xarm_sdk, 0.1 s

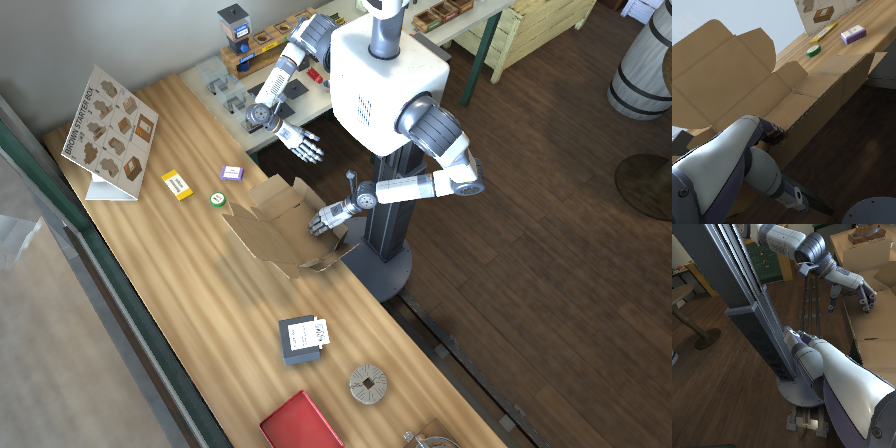R 76 -295 910, -77 -4 -64, 10 98 -18, 30, tips 56 103 75, 26 143 98, 4 153 102, -18 145 98, -39 121 87. L 232 -6 809, 10 -16 -98, -93 34 -15, 96, tips 15 10 124, 21 -102 125, 4 -104 125, -12 -104 122, -28 -101 104. Base. Camera 759 661 2244, -33 -39 -86, -77 63 2
right.set_servo_cartesian([76.4, -295.2, 909.7, -164.7, -48.4, 162.7])
right.set_gripper_position(265)
right.move_thumb(56.4, 102.9, 75.1)
right.move_index(26.3, 143.0, 98.0)
right.move_middle(4.3, 152.9, 102.2)
right.move_ring(-17.8, 145.0, 97.7)
right.move_little(-39.3, 121.4, 87.4)
left.set_servo_cartesian([232.4, -6.3, 809.3, -171.1, -6.8, -111.2])
left.set_gripper_position(850)
left.move_thumb(14.8, 10.3, 123.6)
left.move_index(20.7, -102.3, 125.4)
left.move_middle(4.0, -103.8, 125.0)
left.move_ring(-12.5, -104.3, 121.6)
left.move_little(-27.6, -100.9, 103.8)
base.move(0.0, 0.0, 0.0)

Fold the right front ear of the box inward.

right.set_servo_cartesian([83.1, -274.8, 882.1, -168.5, -38.6, 153.3])
right.set_gripper_position(260)
right.move_thumb(55.1, 104.1, 74.4)
right.move_index(26.3, 143.8, 97.5)
right.move_middle(4.3, 153.2, 102.0)
right.move_ring(-17.9, 144.8, 97.9)
right.move_little(-39.9, 123.7, 84.2)
left.set_servo_cartesian([229.0, -4.1, 796.1, -174.7, -7.1, -110.7])
left.set_gripper_position(830)
left.move_thumb(14.9, 9.3, 124.2)
left.move_index(20.9, -103.1, 125.1)
left.move_middle(3.1, -97.0, 128.1)
left.move_ring(-12.5, -104.6, 121.6)
left.move_little(-27.5, -100.8, 103.8)
